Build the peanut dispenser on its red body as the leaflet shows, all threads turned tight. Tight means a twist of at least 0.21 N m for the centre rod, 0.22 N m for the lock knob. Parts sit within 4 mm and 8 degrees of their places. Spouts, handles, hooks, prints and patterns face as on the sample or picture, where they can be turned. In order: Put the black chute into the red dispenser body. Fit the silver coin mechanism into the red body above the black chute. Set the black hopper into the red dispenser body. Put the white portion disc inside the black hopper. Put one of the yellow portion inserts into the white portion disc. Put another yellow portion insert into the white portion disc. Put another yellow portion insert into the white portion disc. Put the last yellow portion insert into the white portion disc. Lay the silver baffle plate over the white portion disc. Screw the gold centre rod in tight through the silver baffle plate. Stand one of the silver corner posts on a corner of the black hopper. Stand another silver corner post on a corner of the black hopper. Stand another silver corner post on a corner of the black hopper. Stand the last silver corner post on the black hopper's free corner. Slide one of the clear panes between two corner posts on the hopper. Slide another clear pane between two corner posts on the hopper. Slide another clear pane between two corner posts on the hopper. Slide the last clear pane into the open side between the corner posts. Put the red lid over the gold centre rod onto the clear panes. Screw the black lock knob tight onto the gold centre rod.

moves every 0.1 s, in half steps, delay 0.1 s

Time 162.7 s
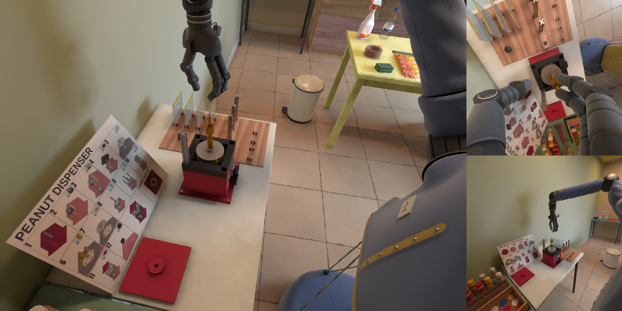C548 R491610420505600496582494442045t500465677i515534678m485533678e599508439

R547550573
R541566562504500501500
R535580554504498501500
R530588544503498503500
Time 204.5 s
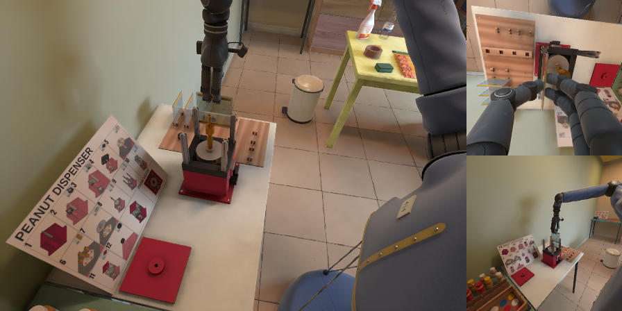C548 R497617418498600494482494402000t500489676i515511678m485510678e605517455

R500554497500500500500
R500536497
R503522497
R503506497
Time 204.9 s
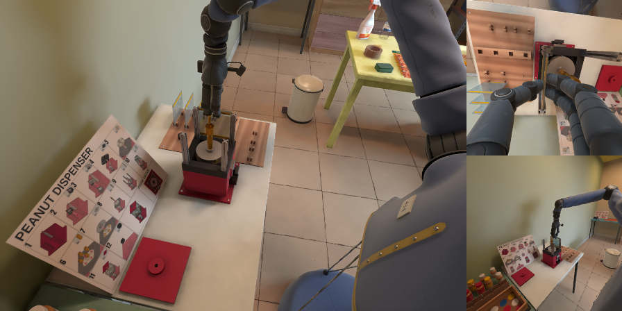C548 R496629418499600494482494402000t500489676i515511678m485510678e602523459

hold
hold
R500498497
Rt500505498i500496499m500495498
R500498497500498500500t500502499i500499499m500498499
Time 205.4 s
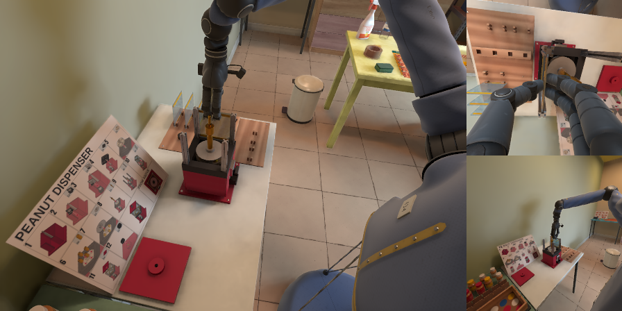C548 R497631418498600494482494402000t500489676i515511678m485510678e602524460

Rt500499500i500501500m500501500
R501494499500498500500t500498500i500502500m500502500
R501490499t500497500i500503500m500504500
R501476496t500496500i500504500m500505500
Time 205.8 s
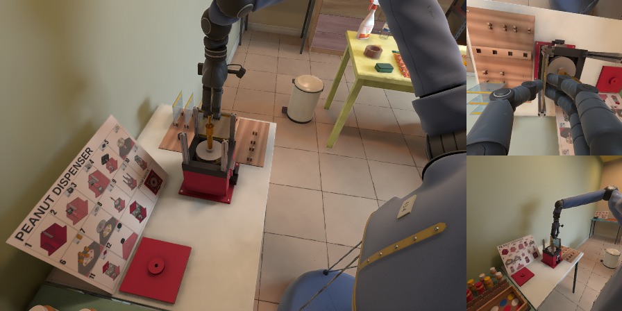C548 R497630418498600494483494402002t500487677i515512678m485511678e602524460

R499460501t500492500i500508500m500509500
R490454532503484500500t500493500e506476481
R483458566504464501500e505474477
R476468589504450501500e499480477
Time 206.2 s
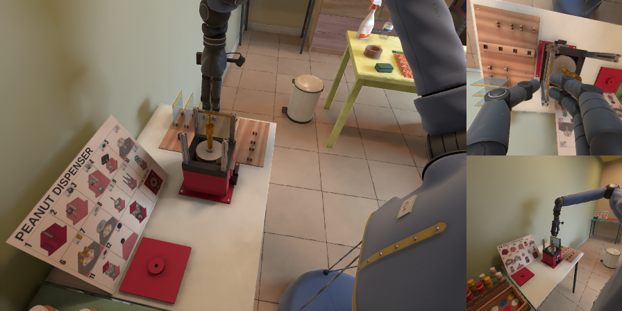C548 R495623423499600494492494401017t500480677i515519678m485519678e604520457

R472478599503444500500t500499500e489484476
R471486600503442500500e479488475
R471492600504442501500e474496479
R472510599506440503500e466520499
